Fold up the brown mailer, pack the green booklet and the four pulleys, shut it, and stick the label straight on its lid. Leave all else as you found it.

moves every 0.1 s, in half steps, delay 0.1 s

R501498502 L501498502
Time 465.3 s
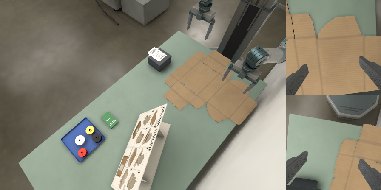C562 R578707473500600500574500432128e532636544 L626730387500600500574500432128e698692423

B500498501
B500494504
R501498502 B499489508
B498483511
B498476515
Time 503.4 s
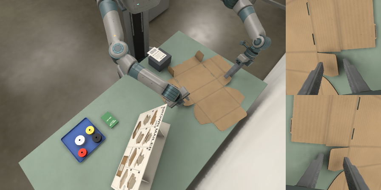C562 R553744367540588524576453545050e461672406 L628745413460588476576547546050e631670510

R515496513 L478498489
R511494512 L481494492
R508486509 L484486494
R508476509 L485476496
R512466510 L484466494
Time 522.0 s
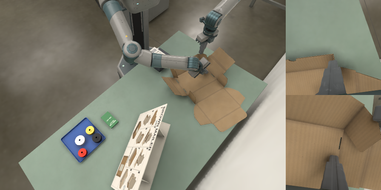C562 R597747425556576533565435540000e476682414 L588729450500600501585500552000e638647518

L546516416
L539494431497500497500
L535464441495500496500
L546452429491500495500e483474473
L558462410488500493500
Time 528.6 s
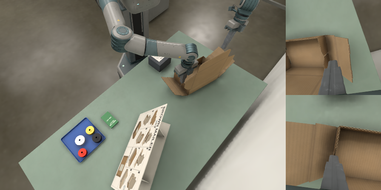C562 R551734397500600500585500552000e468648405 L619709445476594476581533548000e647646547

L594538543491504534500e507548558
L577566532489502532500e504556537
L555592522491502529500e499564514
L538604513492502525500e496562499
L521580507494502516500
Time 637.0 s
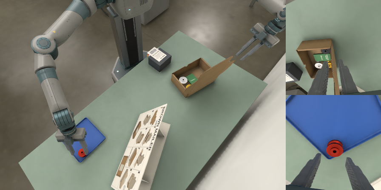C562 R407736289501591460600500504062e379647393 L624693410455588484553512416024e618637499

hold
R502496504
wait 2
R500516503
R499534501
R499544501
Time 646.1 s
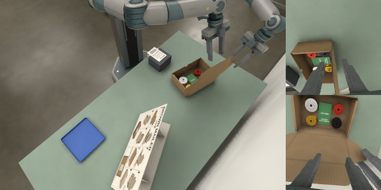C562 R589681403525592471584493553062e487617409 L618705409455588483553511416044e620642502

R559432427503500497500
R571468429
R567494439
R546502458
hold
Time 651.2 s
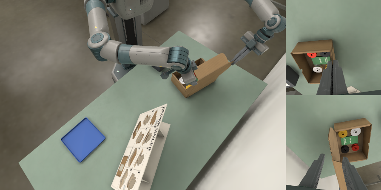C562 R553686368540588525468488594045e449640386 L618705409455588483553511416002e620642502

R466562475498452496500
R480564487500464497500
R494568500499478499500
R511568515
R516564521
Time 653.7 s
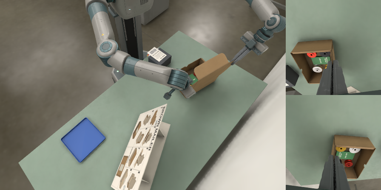C562 R552705367535588532450489586002e452651387 L618705409456588481557511418002e622642505

R497496519496548502500 L488496516503454494500
R497496521496550502500 L485496516501452496500e524478560
R495496523496548502500 L484496515501452496500
R495496526496548502500e463480493 L481496515501450496500
R494496527496548502500e470480494 L478496515500450494500
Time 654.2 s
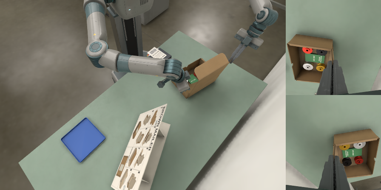C562 R551705371541590516480491598002e440648384 L616705412467589469580509440002e627637519

R496498529496548502500e476478497 L477496514500450494500
R497498527496548502500e484474499 L477496514500452494500
R497498527497548500500 L475496512500452497500
R498498528496548499500 L474498514498452496500
R498498528496548499500 L472498513498452496500
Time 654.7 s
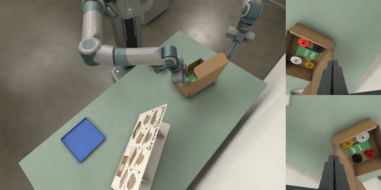C562 R550704375544590498515495599002e436643384 L612705415484590459596504471002e629631527

R500500527496548499500 L472498510498452496500e494464500
R501500528494548497500 L472498510497452497500
R501500528494548497500 L472500510496454496500
R503500527493546496500 L471500508496454496500
R503502527494546495500 L472500507494454497500
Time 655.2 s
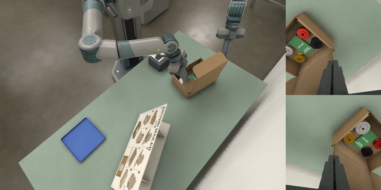C562 R551705380542589481544499590002e438640384 L608705416500589454600501502002e628626528

R504502525494546495500 L471502506493452496500
R505504527493546493500 L471504506491452498500
R505504527491546492500 L471504506490452496500e487496458
R505504527490546491500 L471504506487454496500e485500454
R505506527490546488500 L471506506486456495500
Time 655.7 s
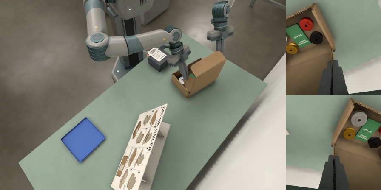C562 R552705385535585461573501568002e449639386 L602706418521585452593499538002e626624521

R504508528488544486500e563512517 L471508506483458495500
R500514530484540482500 L472512510477462492500
R496518531478534480500 L471516514471466490500
R489524533471522476500 L473522521467478486500
R483528533466512475500 L474528525462488482500e502566477
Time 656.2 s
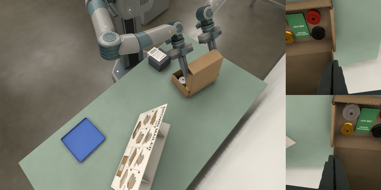C562 R553707390531577444589498546002e458642389 L598708419538577449580501560002e624627515

R480534533462504473500 L476532529461496478500e503576481
R480536531461502475500 L477536531459498476500e501586479
R481538529461500475500 L479538529459500476500
R483538528462500476500 L480536525461500478500
R487528520472500483500 L482528519472500483500
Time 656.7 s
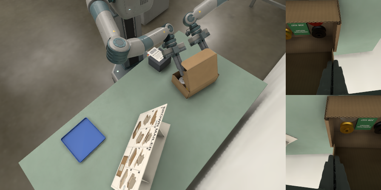C562 R550714396540554426590493543002e464652391 L593714424551553433577506564002e624642510

hold
hold
L494500503
L496500502501502501500
hold
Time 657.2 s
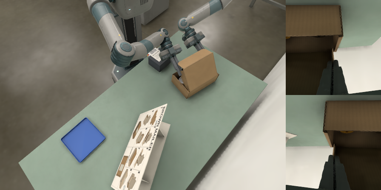C562 R548717399544541420589491544002e468660393 L592717427555540427577508563002e623652508

hold
hold
R488490519501500501520e510490504
R478480539e514490505
R470470556
R466468555
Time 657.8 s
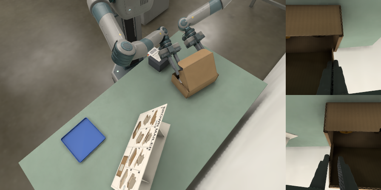C562 R546716402543541420589491544022e469659393 L591717427555540427578509563002e623652508

R453474530499500501500
R440484497501500501500e458488481
R425492466512496505500e406470460
R419496450527492509500e358452448
R434496445537488513500e341436449
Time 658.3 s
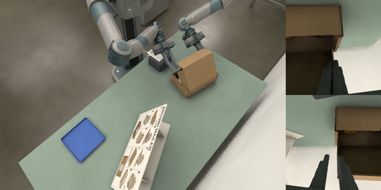C562 R535712403544546423589491545022e459655389 L592717427554540426578509562002e623652508

R459492444544486514500
R492486447544486514500
R515480448546486515500
R528476449547486514500
R530476449547486514500
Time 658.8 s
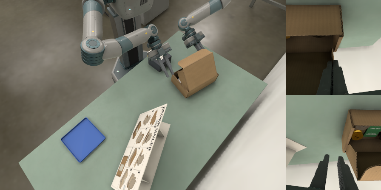C562 R531711393544569442586486549022e437645384 L591717427555540427578509563002e623652508

R532476451546486512500e456450500
R532474451546484512500
R536476455546484512500
R542480463546486512500
R567490480544486511500
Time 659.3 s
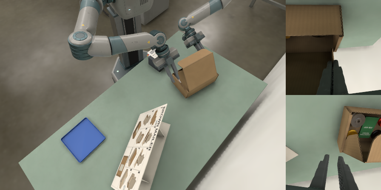C562 R538707383540587471583479552022e429635384 L591717427555540427578509563002e623652508

R593500499540488510500
R615514519537488510500
R627520530533490509500e645534525
R629526537532490510500
R629526540530490509500
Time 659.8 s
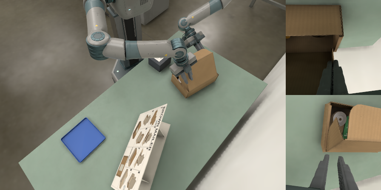C562 R558709383534594500581471552022e447637386 L591717427555540427578509563002e623652508

R618530543529490507500
R601530544524492506500
R560534544516496504500
R522532542
R498524528503500500500
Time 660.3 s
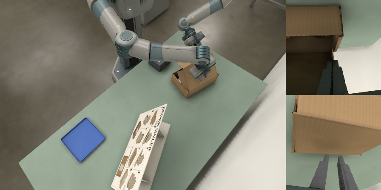C562 R578715391529594518579466551022e474646395 L592717427555540427578509562002e623652508

R491512516
hold
hold
hold
L477484528501500501520e498492496
R497498500 L464472554e499494499
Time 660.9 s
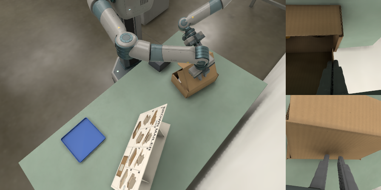C562 R578717394529594519579466550022e474648395 L591717427555540427578509562002e623652508

Re506496503 L479468567e509490522
L513478563501500501500e528496564
L540488551512502508500e538490603
L548494542522506515500e543466621
Re507502501 L544492535531510523500e535438622
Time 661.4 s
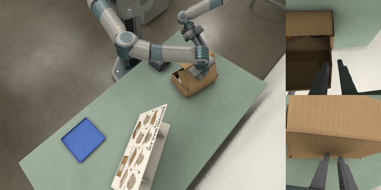C562 R578717394529594519579466550022e474647395 L591713437554543427578509562022e626651516

L532484530534512525500
L515456514537512528500
L496428499537510528500
L481404485537510528500e485374525
L469396480537510528500e479376511
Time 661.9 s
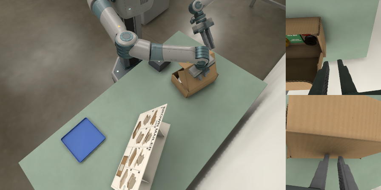C562 R578717394529594518579466550022e474647395 L598709441540566436581508559022e631635535

L451412471532510527500e471394479
L432436462529508524500e468418446
L415468454523508519500e464444415
L406488449521506516500e460460398
L401502445518506513500
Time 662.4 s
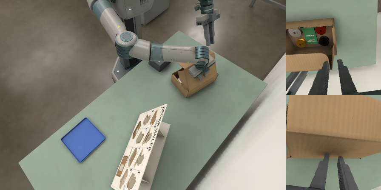C562 R578717394529594518579466550022e474647395 L586693434522585452583509555022e624614526

L403508446516504512500
L417528451515504511500
L435548465510504509500
R495502506 L449572497e486538444
R493504507 L457586526e497544465
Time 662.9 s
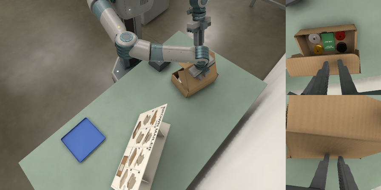C562 R578717394529594519579466550022e474647395 L570698424515591460584510554022e618614509

R492508509 L465584535e502548474
R492506509 L478574526
R493506510 L491564513500500500500
R493508510 L497560503
R493512510 L500560497
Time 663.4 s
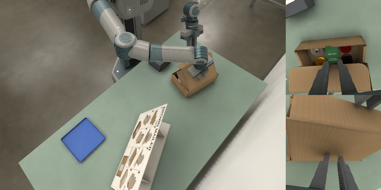C562 R577719395529594519579466550022e473648395 L565712429514591460584511553022e618621505

R492514512 L501562496
R492516512 L501562496e499542483
R493518510 L500556497e499538486
R492518509 L500538500
R492520509 L498516509
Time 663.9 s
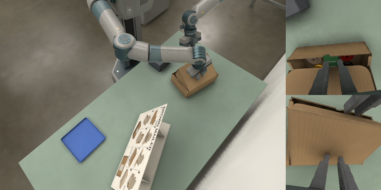C562 R575721397529594518579466550022e472650394 L566726428514591461584510554022e618631502

R493520507 L506482529
R495520506 L515450552
R496522504 L540424566
R496528504 L561414572e539444614
R496534504 L581410572e538444636
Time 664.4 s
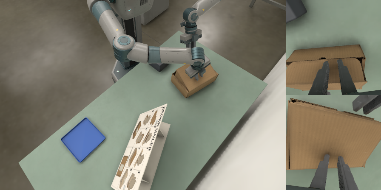C562 R575724399529594519579466550022e471652394 L569719436514591460584511553022e623626514

R499532501 L588408570
R500524500 L589408571
L583412566
L560434550
hold
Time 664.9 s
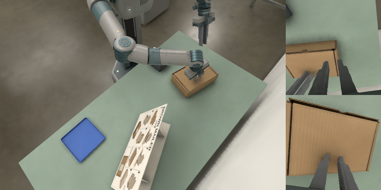C562 R574728399528594519580466550022e471654394 L587702450513591460584511553022e629619543

hold
hold
hold
hold
hold
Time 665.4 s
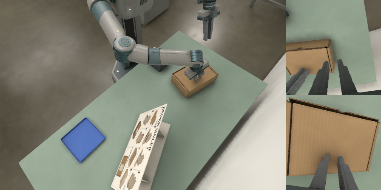C562 R574728399528594519580466550022e471654394 L589699452514591461584511554022e629618545

hold
L499498499
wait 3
Le506520497
Le510536498
Le511550497
L500500500e513552501
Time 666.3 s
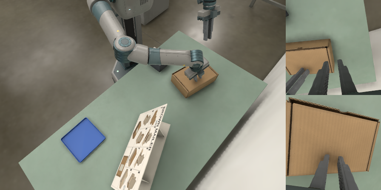C562 R574728399528594519580466550022e471653394 L589699452514591461584511554022e630622545

L500500500500500500512e511552500
R499486499 L481478494497506494500e502530480
R499458499 L451446482495514487500e492488455
R485436489499504499500 L420416472494522480500
R462426479499512499500 L401400466493526475500
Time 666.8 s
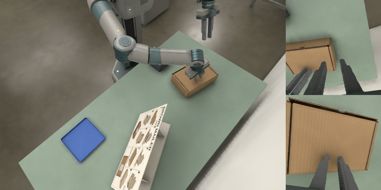C562 R575724399528594518580466550022e470651393 L585693449516590458587508549034e630625540

R429442462499518499500 L391398465493528472500
R400464443501518499500e404474463 L388404462492530471500
R382484430501516499500 L385410460492532471500
R375496423501514499500 L382418457490532469500e425408390
R371502422500512500500e381498473 L376424457490534469500
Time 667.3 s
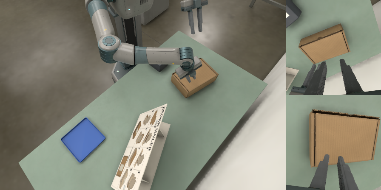C562 R559717389531594515584465542022e456646388 L565676442523584450595493532034e622611523

R371504422501512501500 L372432456490534469500
R371502422501512501500 L369442456489536468500
R371502422501512501500 L368454457490538466500
R371504422499512501500e391506495 L369468459490538466500e382444395
R372504421499512501500e395504499 L371478460489538465500e378452399
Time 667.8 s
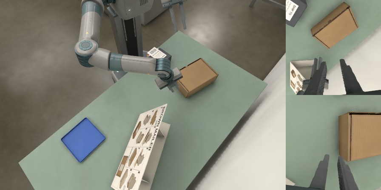C562 R531718372532594513588465533022e427646383 L537663432527573438595471507034e597592497

R373504419499512501500e401502504 L374492463487538467500e376464405
R373504419500514500500e407506507 L377504466487538467500e377478409
R398502434500512500500 L381518470489538468500e377490415
R436500460 L386530474490538466500
L390544478490538466500
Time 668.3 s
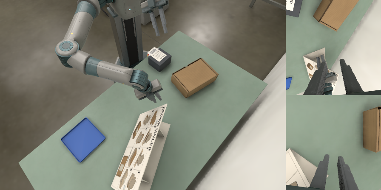C562 R510719358534594510590465526022e410646384 L515664425526563427586451488034e577586482

R494498497 L396554483489538465500
L400568490487538467500
L404578496487538467500
L408592503489538468500e370554435
L415602509490538466500e373570437
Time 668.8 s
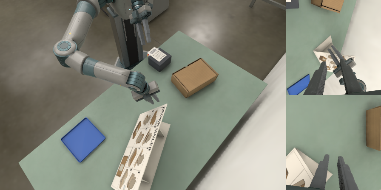C562 R508719356533594509590465526022e408647384 L493678422519550416565429472034e545593463

L427604514490536469500e401598436
L440602518492532471500e436628433
L450596519493530475500e477664436
L458598522492528476500e509698440
L467588524494524480500e518688457
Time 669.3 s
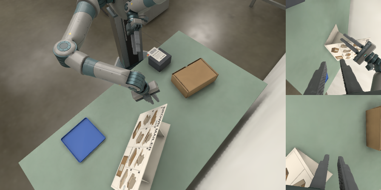C562 R508719356533594509590465526022e408647384 L480699424508543410542417464034e532618451

L478560521e517634475
L489530515
hold
hold
hold
